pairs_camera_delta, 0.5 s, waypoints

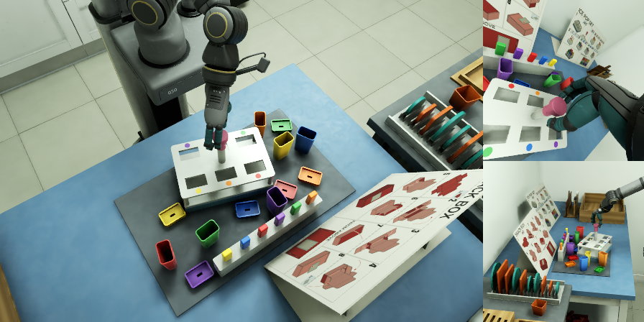R -46 -55 711, -2 48 87, -25 84 -47, 42, tips 13 12 105, 18 66 105, 3 66 105. Base. Camera 785, 2 -50 -87

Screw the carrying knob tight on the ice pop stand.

position x=+0 y=-3 z=-2 rotation rx=+0.3 ry=-29.5 rz=-51.9 grip=-1 thumb thumb_x=+0 thumb_y=+0 thumb_z=+0 index index_x=-1 index_y=+1 index_z=+1 middle middle_x=+0 middle_y=+0 middle_z=+0 | base forward=+0 left=-1 turn_left=+0.0
